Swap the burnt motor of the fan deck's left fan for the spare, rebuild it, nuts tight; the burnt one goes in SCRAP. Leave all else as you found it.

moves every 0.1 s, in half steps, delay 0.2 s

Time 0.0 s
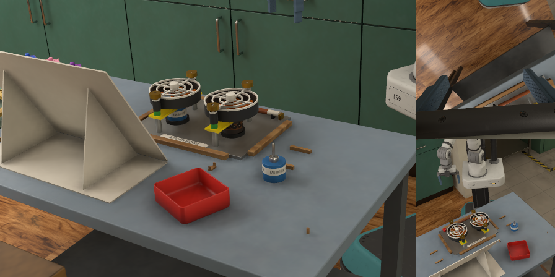C526 R541624677501600500546500411110e628534680

hold
B503500503
B511500511
B522500523
B532501536
B540501547
R500500498 B545502556
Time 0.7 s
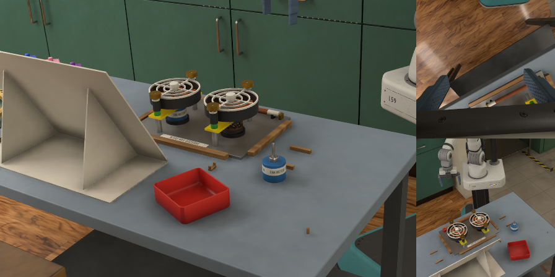C526 R536624671501600500548500412110e624534677

B547503561
B546503563
B542504559
B534505550
B524505536
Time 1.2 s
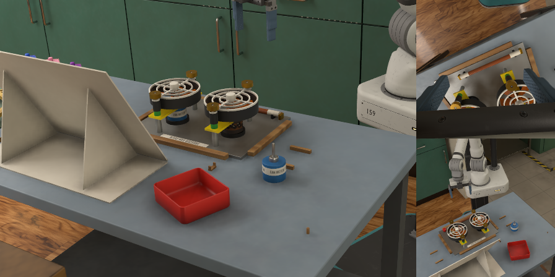C526 R517624637501600500562500421110e602534657

B513507516
R501498504
hold
hold
hold
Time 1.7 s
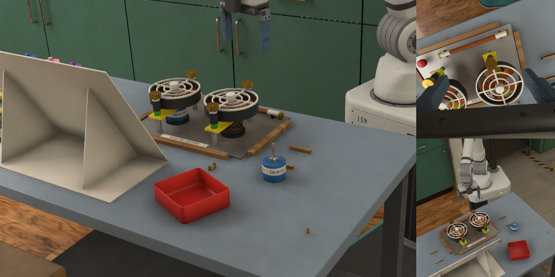C526 R514624626501600500567500426110e597534651

hold
hold
hold
R499506494500514500460 B500500500
R500514490500528502460
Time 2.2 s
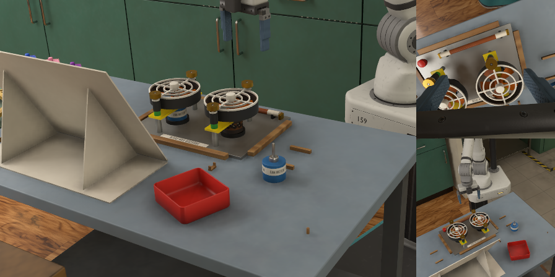C526 R514624626501600500567500426110e597534651

R499526485500534502460
R502534488500534500460
R502542490500532500460
R498546489498532500460
R500542492498534500463
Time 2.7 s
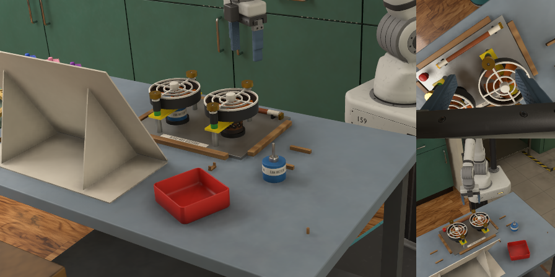C526 R514630623500600500546500411082e595535650

R501534496500534500500
R500526498500532500500
R500518498500536500500
R500510500500560500500
R500502500500584500500
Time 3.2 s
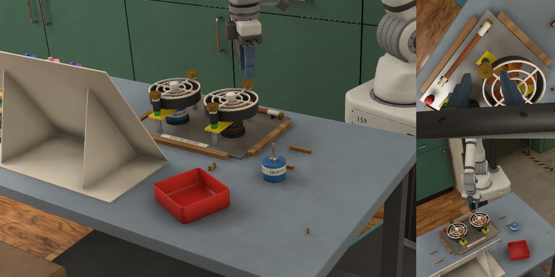C526 R514640622500600500512500401040e590536648

R500498500498596500500
R500498500498598500500
R500500500500598500500
R500500500500592500500
R500500500500558500500
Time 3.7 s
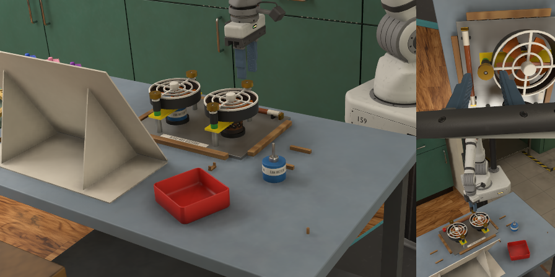C526 R514640622500600500433500426040e590536648

hold
hold
hold
R500516500500500502500
R498532502
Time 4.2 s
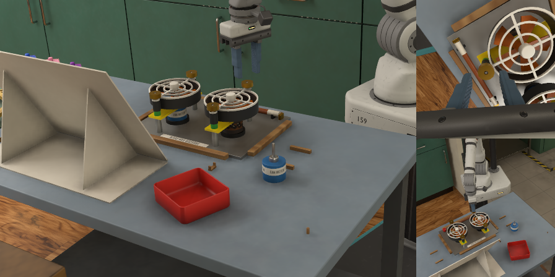C526 R514640622500600500416500445040e590536648

R498536502
R500528500
R500516500
hold
hold
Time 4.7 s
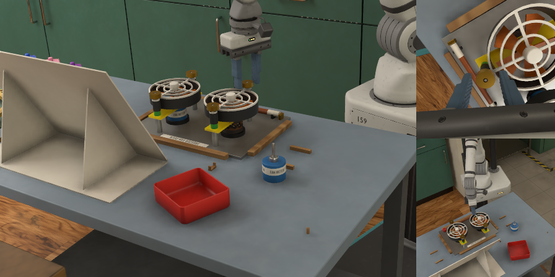C526 R513647622500600500416500445040e587537647

R502500500500500500460
hold
hold
hold
R500498500
hold
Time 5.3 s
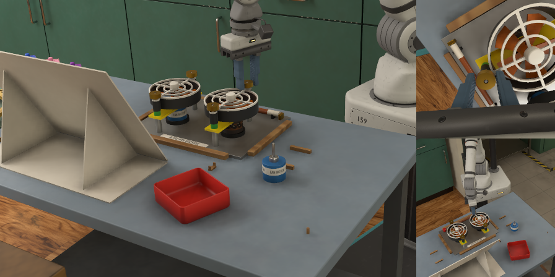C526 R513648622500600500416500445026e586537647

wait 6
R500496500500454500500
R500496500500408500500
R500496500502388500500
R502496500502388500500
R502496500502388500500
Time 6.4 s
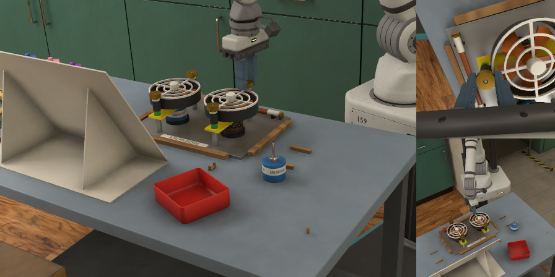C526 R513648622500600500439500421025e586537647

R502496502502386500500
R502496502502386500500
R502496502502388502500
R502496502502388502500
R502496502504386503500
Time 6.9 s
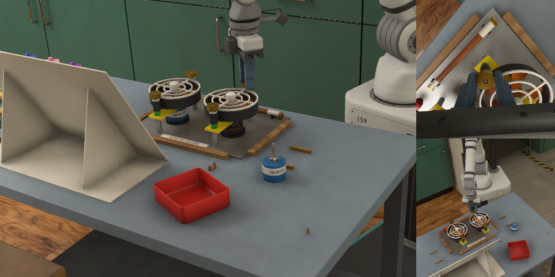C526 R513648622500600499547499412025e586537647

R502496502504386503500
R502496502504388503500
R500496502502388502500
R500496502502386502500
R500496502502386502500
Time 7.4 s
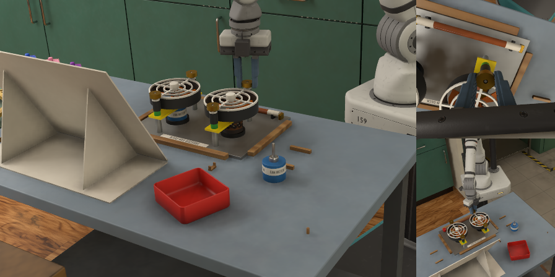C526 R513648622500600499600500497025e586537647

R500496502502388502500
R500496502502388502500
R500496502501388504500
R500496502501388504500
R500496502502394502500
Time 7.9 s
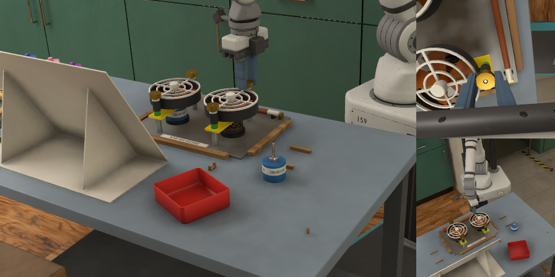C526 R514648622501600499561500579025e586537647

R500496502502434502500
R500496502502476502510
R500496502500496502509
hold
hold
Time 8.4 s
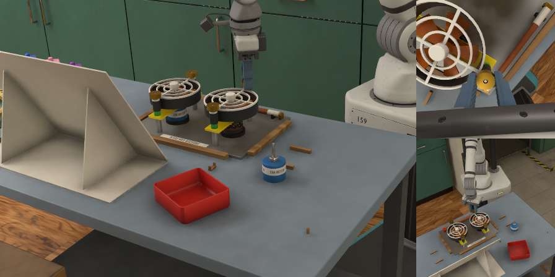C526 R513648622500600500494500600029e586537647

R500502500502508500500
R500500500500546498500
R500500500498588500500
R500500500500608500500
R502500500500612500500
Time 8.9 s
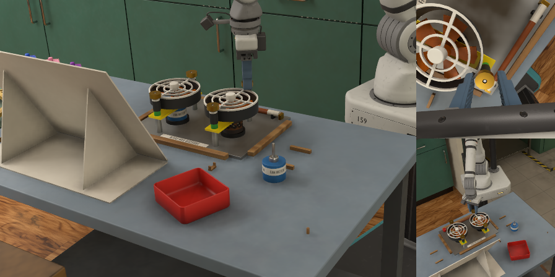C526 R513647622500600500518500598034e587537647

R500500498498612500500
R500500500498612500500
R500498500498614500500
R500500500498614500500
R500500500498612498500
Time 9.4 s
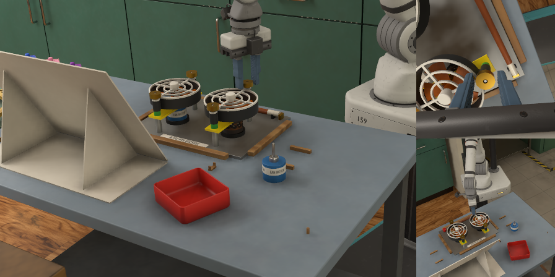C526 R513647622499600500590501544034e587537647

R500500500500612498500
R500500500500612500500
R500498500498612500500
R500498500498612500500
R500500500500612500500
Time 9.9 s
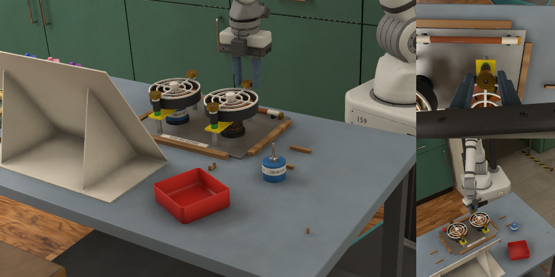C526 R513647622500600500577500436034e587537647

R502500500500612500500
R500500500498612500500
R500500500498612500500
R500500500498612500500
R500500500498612500500
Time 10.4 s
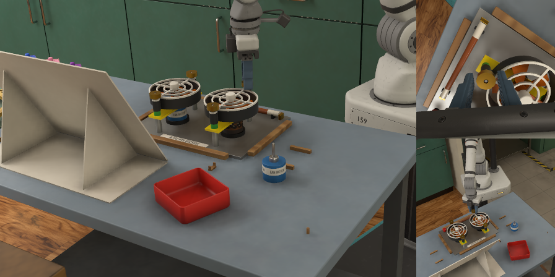C526 R513647622500600500483500401034e586537647

R500500500498612500500
R500500500498612500500
R500498500500612500500
R500498500500612500500
R500500500498612500500
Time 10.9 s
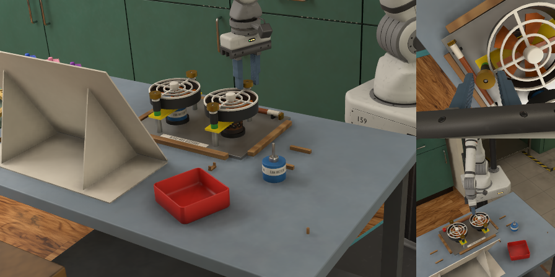C526 R513647622500600500406500465034e586537647

R500500500498614500500
R500500500498606500500
R500500500500566500500
R500500500500524500500
hold
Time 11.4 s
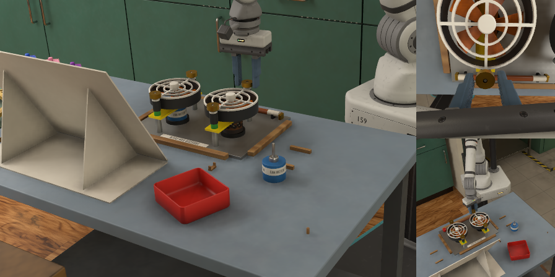C526 R513647622500600500416500554034e586537647

R500500500500500500466
hold
hold
hold
R500498502500492500500
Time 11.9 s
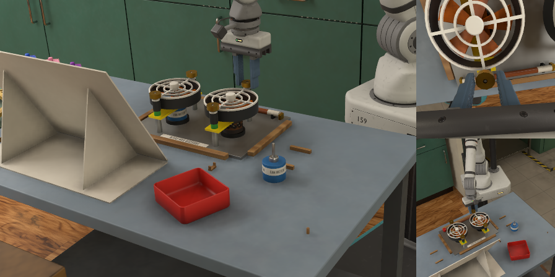C526 R513647622500600500422500563027e586537647

R500498502500452500500
R500498502502410500500
R500498502502392500500
R500498502502388500500
R500498502502388502500
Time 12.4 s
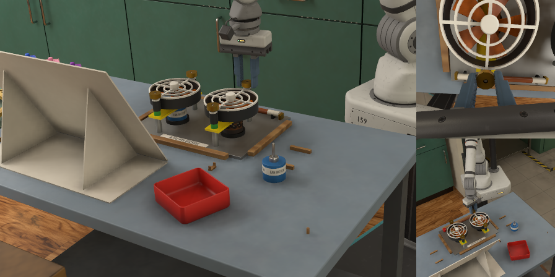C526 R513647622500600500403500523025e586537647

R500498502502388502500
R500498502502386502500
R500498502502386502500
R500498502502388502500
R500498502502388502500
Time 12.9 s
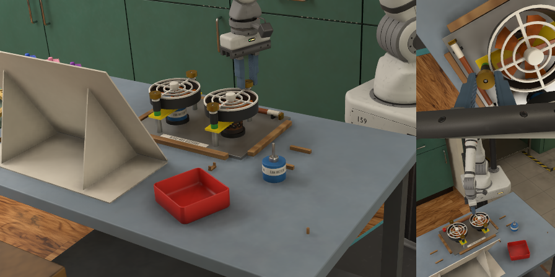C526 R513647622500600499424500435025e586537647

R500498502502388502500
R500498502502388502500
R500498502502388502500
R500498502502386502500
R500498502502386502500
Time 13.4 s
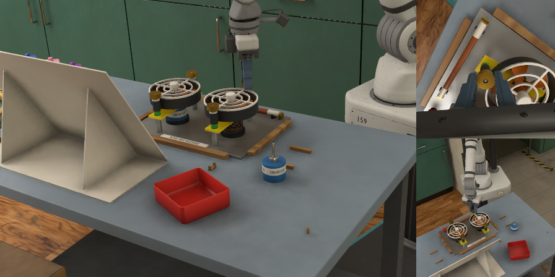C526 R513647622500600499528499404025e586537647

R500498502502388502500
R500498502502388502500
R500498502502388502500
R500498502501388504500
R500498502501386504500
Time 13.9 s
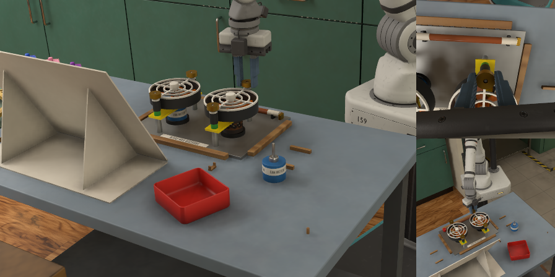C526 R513647622501600499594499466025e586537647

R500498502502386502500
R500498502502388502500
R500498502502388502500
R500498502502388502500
R500498502502388502500
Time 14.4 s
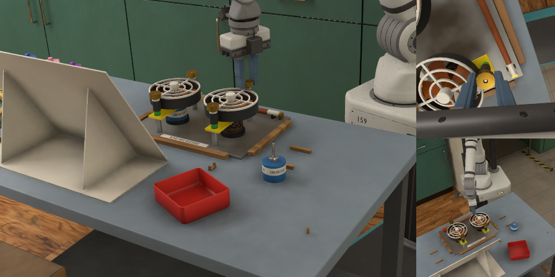C526 R513647622501600500577499564025e586537647

R500498502502394502500
R500498502500432502500
hold
hold
R500498502500500502500
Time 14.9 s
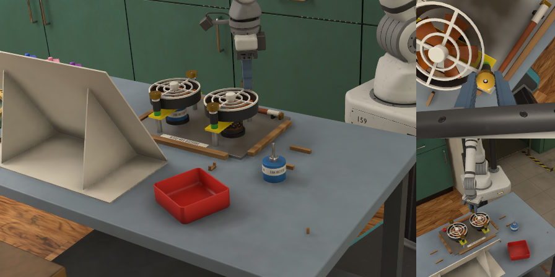C526 R513647622501600500496500600025e586537647

R500498502500500502510
R500498502500500502509
hold
R500498500500502502500
R500500498500510500500
R500500500500548500500
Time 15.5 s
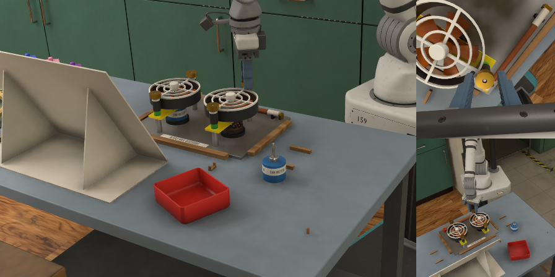C526 R513647622500600500494500600034e587537647

R500500500500588500500
R500500500500608500500
R500500500498612500500
R500500500498612500500
R502498500500612500500
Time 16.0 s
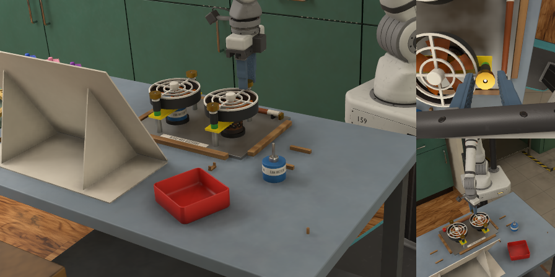C526 R513647622500600500564500576034e586537647

R500500500500612500500
R500500500498612500500
R500500500498612500500
R500498500500612500500
R500500500500612500500
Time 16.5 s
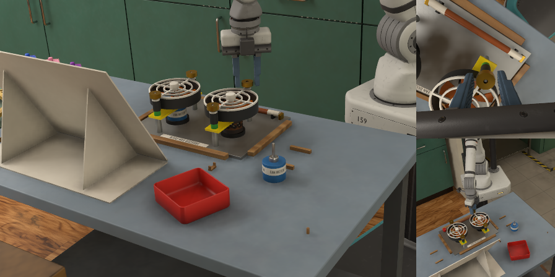C526 R513647622500600500599500483034e587537647

R500500500498612500500
R500500500498612500500
R500500500498612500500
R500500500498612500500
R500500500498614500500
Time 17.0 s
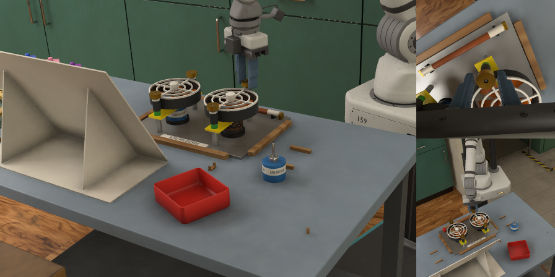C526 R513647622499600500535500406034e587537647

R500498500498614500500
R500498500498612500500
R500500500498612500500
R502500500498612498500
R502500500498612498500
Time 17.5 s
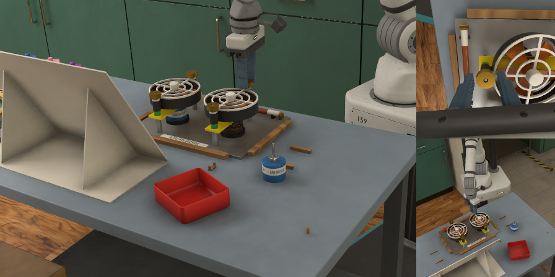C526 R513647622499600500436499423034e587537647

R500500500500612500500
R500500500500612500500
R500500500500612500500
R500500500498612500500
R500500500498604500500
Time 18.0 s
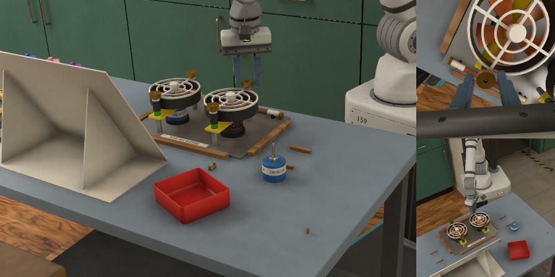C526 R514647622500600500400500507034e587537647

R500498500500566500500
R500498500500524500500
hold
R500500500500500500466
hold
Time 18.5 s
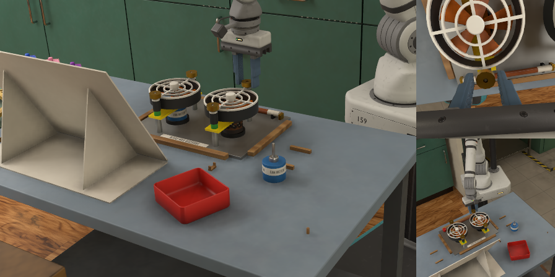C526 R514647622500600500422500563034e587537647

R500500500
hold
hold
hold
R500500500500492500500
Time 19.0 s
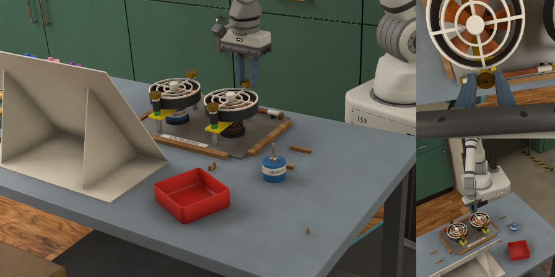C526 R513647622500600500422500563025e587537647

R500500500500454500500
R500500500502412500500
R500500500502392500500
R500500500502388502500
R500500500502388502500
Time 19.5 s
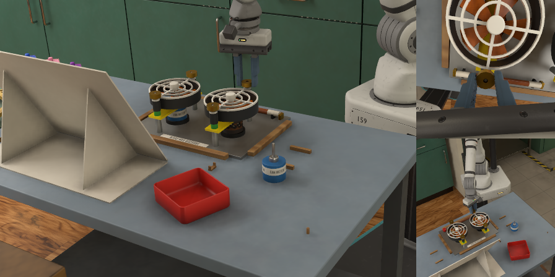C526 R513647622500600500401500513025e586537647

R500500500502388502500
R500500500502386502500
R500500500502386502500
R500500500502388502500
R500500500502388500500
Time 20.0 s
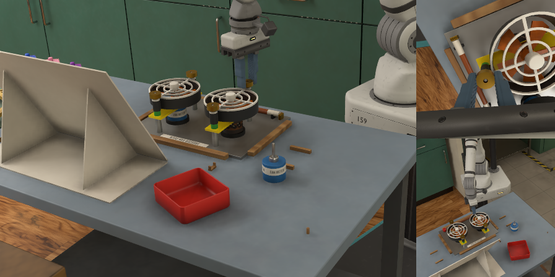C526 R513647622500600500439500421025e587537647

R500500500502388500500
R500500502502388500500
R500500502502388500500
R500500502502388502500
R500500502502386502500
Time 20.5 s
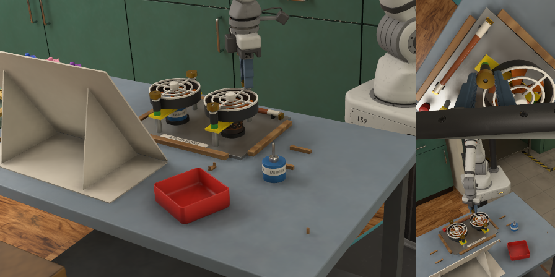C526 R513647622500600499528499404025e586537647

R500500502502386502500
R500500502502388502500
R500498502502388502500
R500498502502388502500
R500498502501388504500
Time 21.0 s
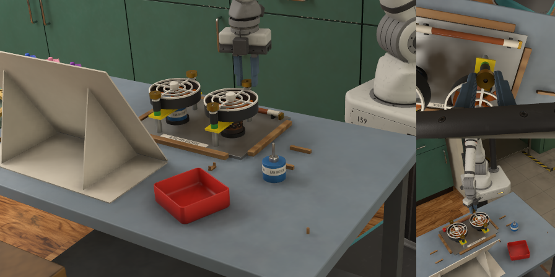C526 R513647622501600499597499476025e586537647

R500498502501388504500
R500498502501386504500
R500498502502386502500
R500498502502388502500
R500498502502388502500
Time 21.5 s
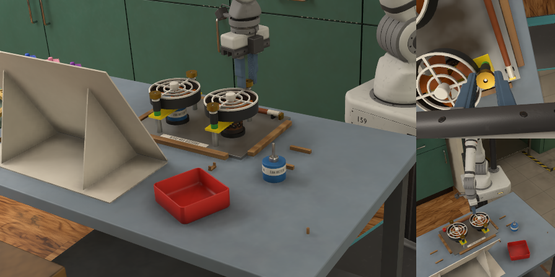C526 R513647622501600500569500572025e586537647

R500498502502396502500
R500498502500434502500
R500498502500476502500
hold
R500498502500500502500
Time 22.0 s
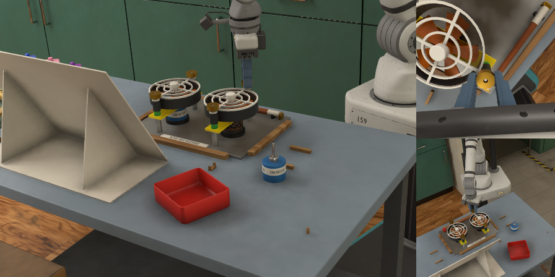C526 R513647622501600500495500600025e586537647

R500498502500500502510
R500498502500500502509
hold
hold
R500500498500508500500
R500500498500548500500
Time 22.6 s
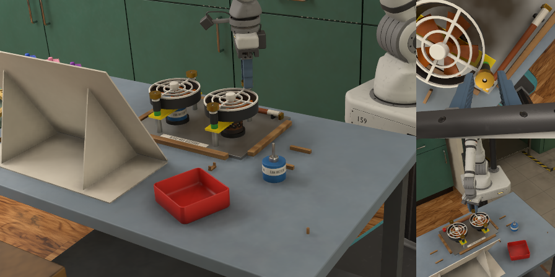C526 R513646622500600500494500600034e587537647

R500500500500590500500
R500500500500608500500
R500500500498612500500
R500500500498612500500
R500500500500612500500
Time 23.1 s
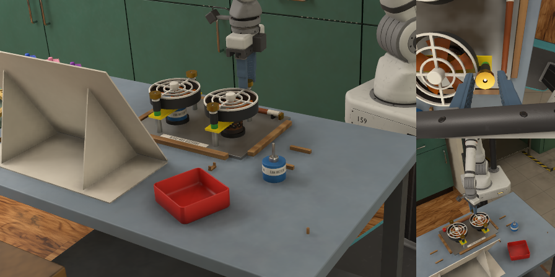C526 R513647622500600500564500577034e587537647

R500500500500612500500
R500500500498612500500
R500498500498612500500
R500500500498612500500
R500500500500612500500
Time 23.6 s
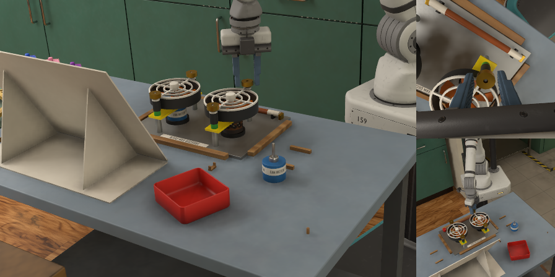C526 R513647622500600500599500483034e587537647

R502500500500612498500
R500500500498612500500
R500500500498612500500
R500498500498614500500
R500500500498614500500
